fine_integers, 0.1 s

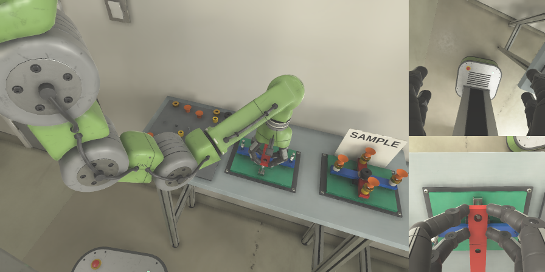R 349 -544 91, 1 0 -100, 16 99 0, 19, tips 19 -16 145, 18 19 145, -18 19 145, -18 -16 145. L 416 94 168, 0 0 -100, 17 -98 0, 126, tips 18 74 147, 18 -74 147, -18 -74 147, -18 74 147. Base. Camera -157 -431 721, 67 10 -74, 15 -99 0
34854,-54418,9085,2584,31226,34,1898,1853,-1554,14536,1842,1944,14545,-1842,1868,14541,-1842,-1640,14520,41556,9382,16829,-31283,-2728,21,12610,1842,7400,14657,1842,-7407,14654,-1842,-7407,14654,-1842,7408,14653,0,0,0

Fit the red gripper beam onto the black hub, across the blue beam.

34793,-54364,7477,2576,31204,21,428,1849,1356,12931,1842,-2376,11832,-1842,-2435,11821,-1842,2369,12017,41557,9353,16827,-31285,-2727,23,12610,1842,7400,14657,1842,-7408,14653,-1842,-7409,14653,-1842,7408,14653,-3,1,0
